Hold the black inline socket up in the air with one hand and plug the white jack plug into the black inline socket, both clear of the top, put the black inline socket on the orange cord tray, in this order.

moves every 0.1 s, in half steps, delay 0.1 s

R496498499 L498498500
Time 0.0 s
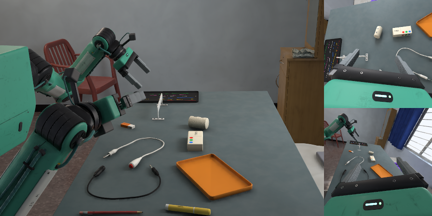C519 R474569467541512590584456467110e392631392 L479601627566575503476526406110e385618667

R496494499 L498494500
R498484498e500486500 L496482499e502482500
R498470498e500470502 L496466499e500466500
R496456499e500458500 L496454497e502456500
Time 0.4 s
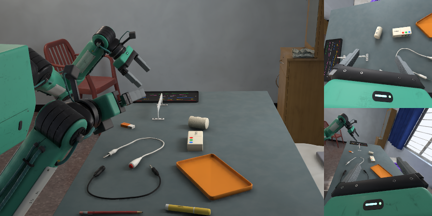C519 R475567467541512590584456467110e393629392 L479598627566575503476526406110e385617667

R496446499e504452499 L496446497e507452504
R496448499e504454499 L498448500e507452504
R498452498e504456501 L498452500e505454503
R498458498e502460500 L498458500e502458500
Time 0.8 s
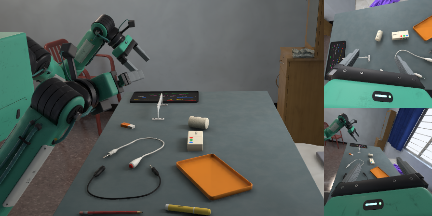C519 R474556467541512590584456468110e393619392 L479588627566575503476526406110e386607667

R496460499e500462502 L496460499e500460500
R496460499e500462502 L496460499e500460500
R496456499e500460500 L496456497e502456500
R496458499e500460500 L498458498e500456500
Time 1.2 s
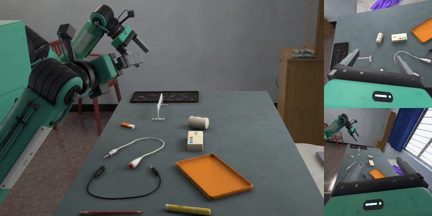C519 R474547467541512590584456468110e393610392 L479579627566575503476526406110e386598667

R496464497e498462502 L498462500e496458499
R496474497e493470503 L496474499e492468498
L496486499
hold
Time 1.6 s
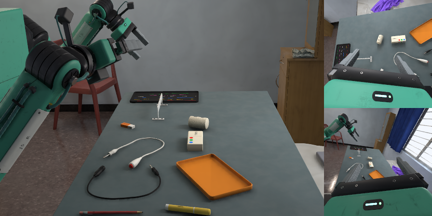C519 R474541467541512590584456468110e392602392 L479572627566575503476526406110e385590667

hold
L498496498
hold
R496498499
R493504505 L496502497500504500500
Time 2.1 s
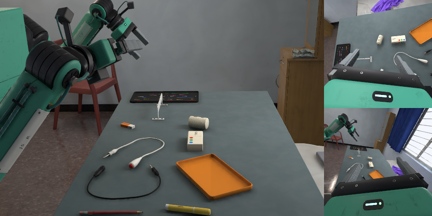C519 R474541467541512590584456468110e392602392 L479572627566575503476526406110e385590667

R490514510498500502495 L497508493500508500495
R487524516495502505500 L498514487500514502500
R483532521494502507494 L497520483499518504494
R480540527494502507500 L494528478499522504500
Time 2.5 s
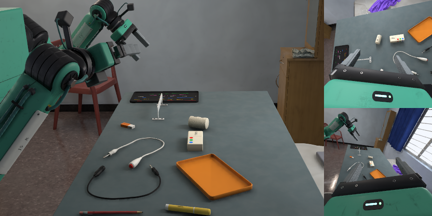C519 R473544469541514590585457468105e391603392 L479574626565576499470525408105e384591666

R477548532494502509493 L491534474499526504493
R474556538492502511500 L486538467499532504500
R471562541489502512493 L483542462499534504494
R469564543489502512500 L482546460497534505500
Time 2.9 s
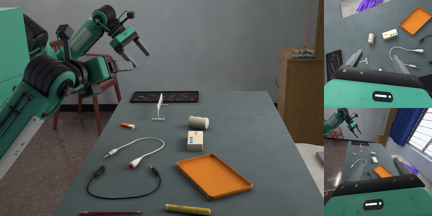C519 R468557477542523588587462469086e386606392 L477583619561578484449523418086e378595663

R469564543491502513493 L480548459497536505493
R471566543491502513500 L476548458499536506500e479504494
R471566543489502512493 L474546456499536506493e482498498
R471566543489502512500 L473544454499536506500
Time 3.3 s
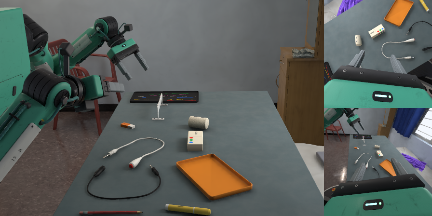C519 R463570486541532585590468469079e383609393 L474593611552580470430520432079e374597662

R473566541489502512493 L471544453499534506493
R473566541491502513500 L472544456497534505500
R471566543491502513494 L475546460497536505493
R471566543489502512500 L477546463499536506500
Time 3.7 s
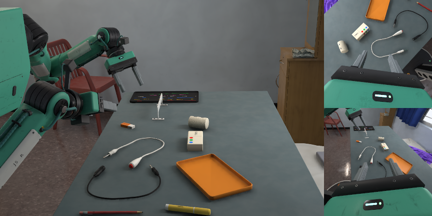C519 R458585496539542582592474470065e381614396 L468603601539581457414516452065e371598661

R473566541489502512493 L479544463499536506493
R473566541489502512500 L479544465499536506500
R473568541489502512493 L479546465499534506493
R473566541489502512500 L479546465499534506500
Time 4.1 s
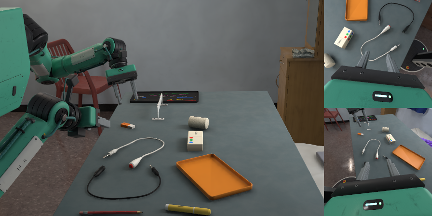C519 R452600505536552578593481470052e380619402 L464614593522582447403512478051e373596662

R475566542489504512500 L478546467499536506500
R477566540491504513500 L478546469499536506500
R477568540491502513500 L478546469499534506500
R477568540489502512500e482538558 L478546469499534506500
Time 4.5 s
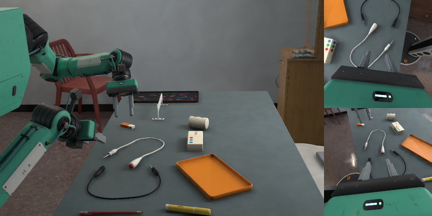C519 R448615515532561573594487469045e379625410 L460625586503582443400507505044e380594664

R477568540489502512500e467552581 L479544471499534504500
R480564539492502511500e459552590 L480542476499534504500
R485560536492502511500e460544584 L480540478499530506500
R488554530492502509500e473528564 L482536480499526504500
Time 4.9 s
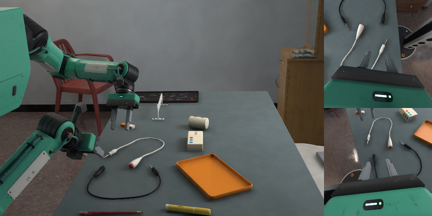C519 R444631524527568568595494468045e372635425 L456635580485581444405504530044e389592665

R491546525493502507500e479520553 L485532483499524504500
R494538519493502507500e479518553 L487526485499520504500
R497534516494502507500e486512540 L490522490500516502500
R498524512 L491516494500512500500
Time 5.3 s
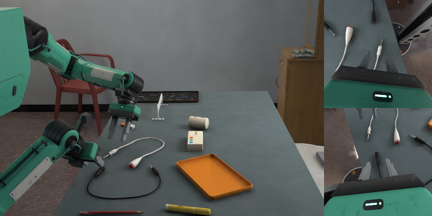C519 R442641530524574563594498467045e366640438 L453643576472580447412501547044e397593664

R498516508498502502500 L493510494500508500500
R499508504 L495504495
L496502497500502500500
R498500500
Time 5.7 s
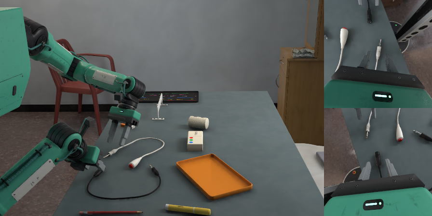C519 R442646532523575562594500466045e366641441 L452646575468580449415500553044e399594663

hold
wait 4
R496496497 L496496497
hold
R496498497
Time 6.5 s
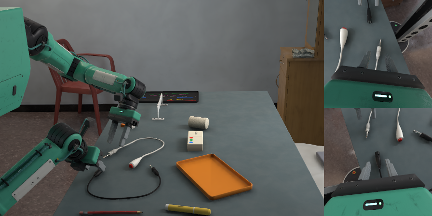C519 R442646532523575562594499466045e366641441 L451646574468580449416500554044e399594663

L496498499
hold
R498500502500500500496 L496500499500500500497
R501506506 L493506493
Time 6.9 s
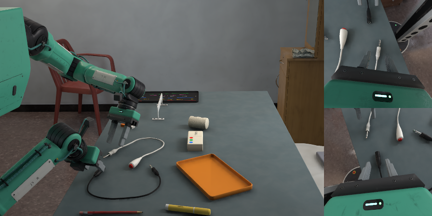C519 R442646532523576562594499466044e365641441 L451646574468580449416500554044e399594663

R505514513500498502500 L488514487500500500497
R505516517 L487518485
R505514517 L486516487
R503512513 L488514487
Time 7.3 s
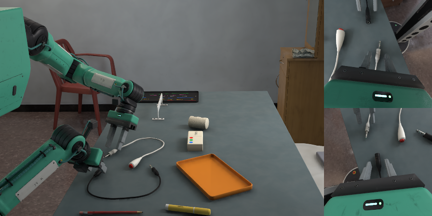C519 R443649535521576562594501467041e366641443 L449649572468580449416500554038e398596662

R502512509500500500497 L490512490
R499508506 L495508493
R499504504 L495506495
R500502502
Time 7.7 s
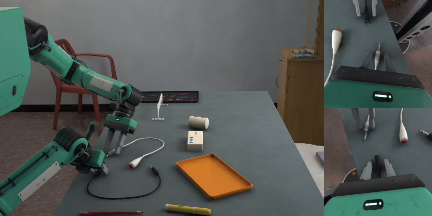C519 R444651537521576561594501467038e367642445 L448652570468580449416500554038e398598661

hold
R498500500500500500463 L498498498500500500462
hold
hold
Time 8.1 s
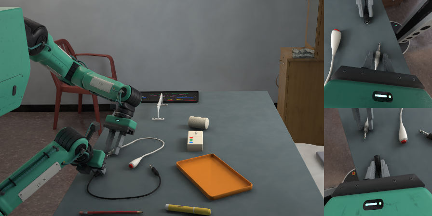C519 R444652537521576561594501467016e367642445 L448652570468580449416500554019e398598661

hold
hold
hold
R498486500 L500482498500498500500
R500472500500502500500 L503466496500496500500
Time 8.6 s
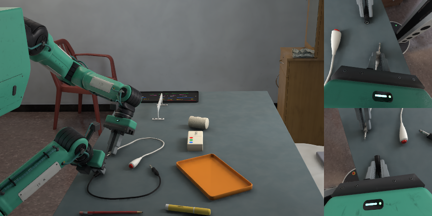C519 R444652537521576561594501467016e367642445 L448652570468580449415500553012e398598661

R508452500 L514448493500494500500
R519440498500502498500e519500537 L527436487500490500500
R529440496500504498500e526498544 L541436480500490500500
R537444497500504500500 L550444476500490500500
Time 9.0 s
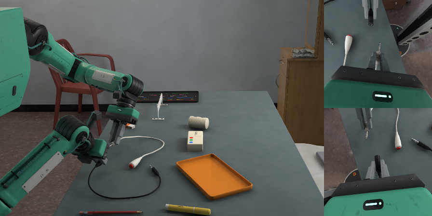C519 R447641537522576561594500465016e370641449 L453640568471580447412500548012e401596662

R546450497500504500500 L557452471500490500500
R549458500 L560460467498490500500
R547468501500502498500 L552470468498490500500e545524468
R540476504500502498500 L542478472500492500500e537524469
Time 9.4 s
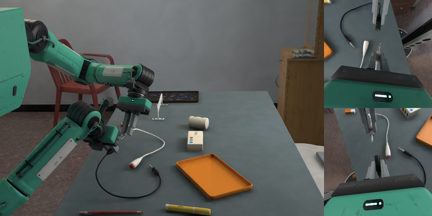C519 R458631537524576561593500463016e380639455 L466631562474579445409500542012e413597658

R528486504 L527484477500494500500
R515492505500502500500 L516490483500496498500
R507494504 L506496489
R502496502 L501496494
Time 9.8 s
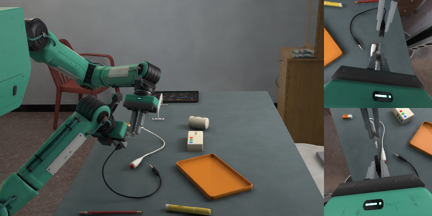C519 R464629539525576560592500462016e386636458 L472628557477580444408500539012e419601653

hold
L496498497
R498498500
hold
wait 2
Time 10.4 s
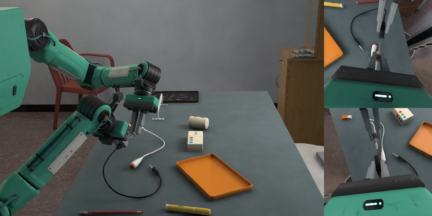C519 R464629539525576560592500462016e386636458 L472628557477580444408500539012e420601652

L490500490
L484502480
L486502481
L491498486
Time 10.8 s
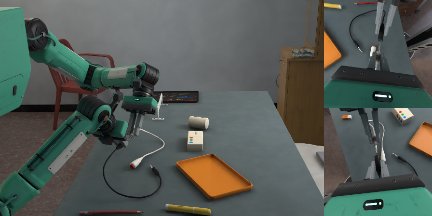C519 R464629539525576560592500462016e386636458 L470629554477580444408500539012e420602651

L492498488
L493498486
L491498482
L490498480
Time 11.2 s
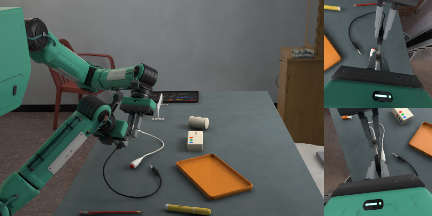C519 R464629539525576560592500462016e386636458 L469629551477580444408500539012e420604650

L488498477
L487498475
L488498477
L487498475
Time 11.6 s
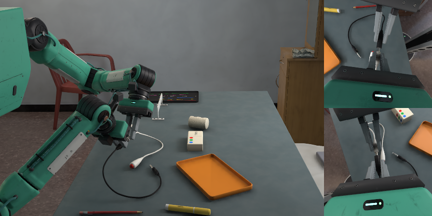C519 R464629538524576560592500462016e386636458 L467629547477580445408500539012e422606648

L485498474
L487500475
hold
hold
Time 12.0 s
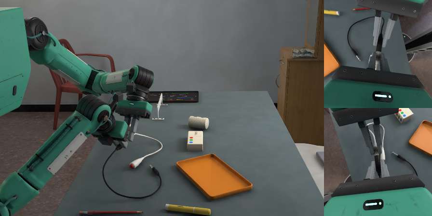C519 R464629537524577559592500462016e386636458 L466629545477580445408500539012e423607646

L495498497
L497498504
L498498508
L500498508
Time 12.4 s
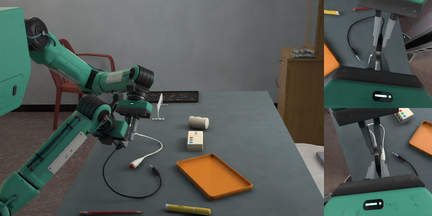C519 R464629538524576560592500462016e386636458 L466629546477580445408500539012e423606647

L501498506
hold
hold
R497498495500500500522
hold
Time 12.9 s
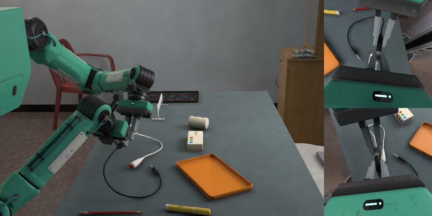C519 R464629539525576560592500462016e386636458 L466629546477580444408500539012e422606647

hold
hold
R496496497500500500507
R491482484
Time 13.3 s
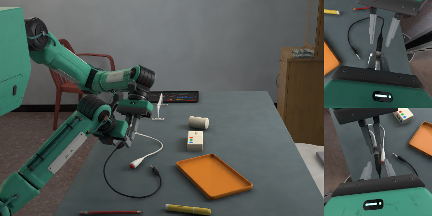C519 R464629539525576560592500462038e386636458 L467629547477580444408500539012e422606648

R482466468500500498513 L500498498
R472454449 L515498495500494500500
R464450437500500500512e498500461 L535498489500488500500
R457452430e495500456 L560500484500480500500e525520468
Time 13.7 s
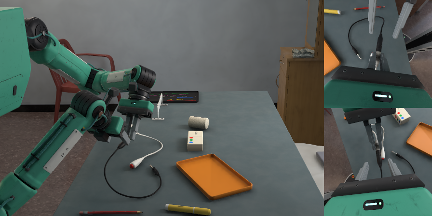C519 R461622532525576560592500462058e386636455 L468629546477579444407500537012e423606647

R456456428e488502457 L582502478500474498500e533524460
R456464434 L595502475500470498500e538522453
R459470443 L601502476500468498500e541518449
R468478455 L601506476500468498500e541516449
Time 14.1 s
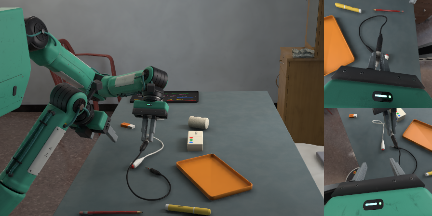C519 R452613518525576560592500462070e383636445 L485630542488580441402500520012e429610639

R476486469 L603510474500466498500e541516447
R487492485 L603514474498466498500e540514445
L603518476498466498500e538512443
L601526478500466498500e534510442
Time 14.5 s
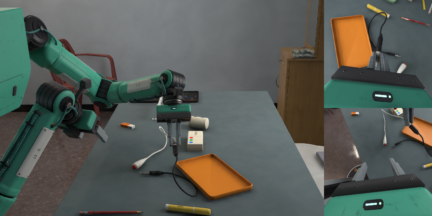C519 R447610511525576560592500462070e381637441 L508632536502580439400499496012e438614628

L594536478500468498500e532510441
L579544483500472498500e523512449
L560550488500476498500
L534546493500484498500
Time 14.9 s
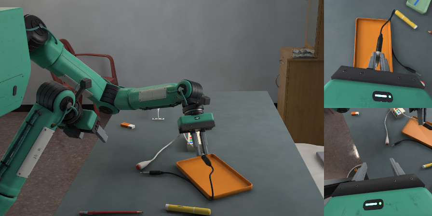C519 R447610511525576560592500462070e381636441 L529640532515580441404499474012e444616616

L513538497
L502528500
L498518500
L498512498
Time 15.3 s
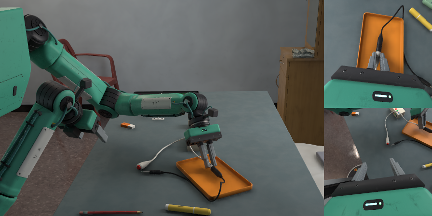C519 R447610511525576560592500462070e381636441 L534649531520579443406500467012e444618612

L498508498
L496504499
hold
hold
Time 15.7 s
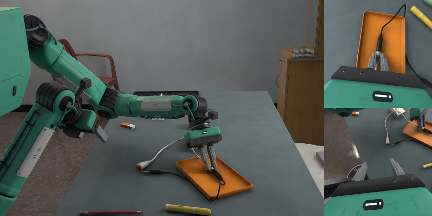C519 R447610511525576560592500462070e381636441 L534651530520579442406500467012e444618612

L496502499
L496498499502500502522
hold
R496498497
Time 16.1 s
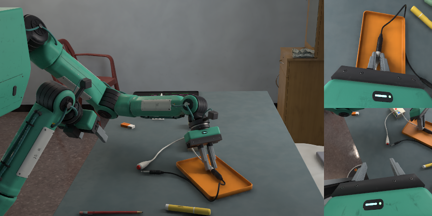C519 R447610511525576560592500462070e381637441 L534651531520579442406500467016e444618612

hold
L498492500
L495476505
L493454513500500498508
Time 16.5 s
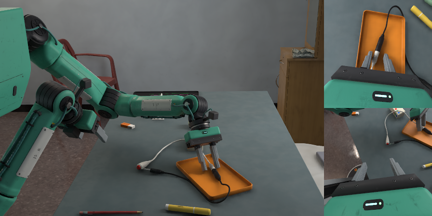C519 R447610510525576560592500462070e381637441 L534651531520580443406499467034e444618612

L489428524e506484522
L485410534500500500521e506478530
L482404539e507472536
L483410543500502500509e507470536
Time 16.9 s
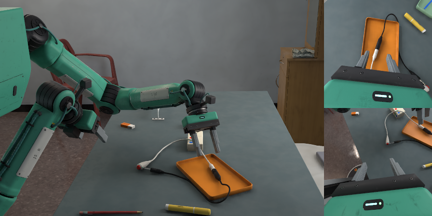C519 R447610510525576560592500462070e381636441 L532637536520579443406500467061e445615617

L485430536
L489452524
L494474511
hold
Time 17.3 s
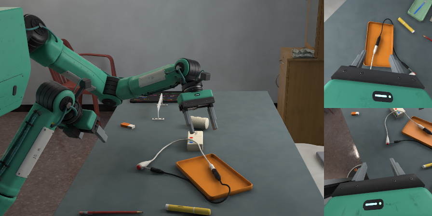C519 R447610511525576560592500462070e381636441 L529622544520579443405500467070e445609625

hold
hold
hold
hold
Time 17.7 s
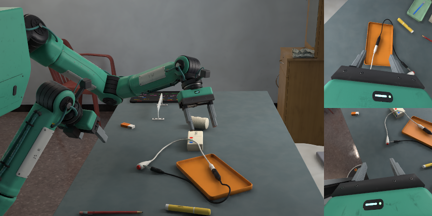C519 R447610510525576560592500462070e381636441 L529621544520579443405500468070e445609625

hold
hold
hold
hold
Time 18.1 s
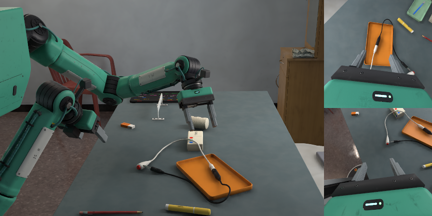C519 R447610510525576560592500462070e381636441 L529621544520579443405500468070e445609625

hold
hold
hold
hold
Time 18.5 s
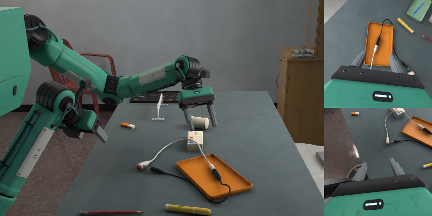C519 R447610510525576560592500462070e381636441 L529621544520579443405500468070e445609625

done
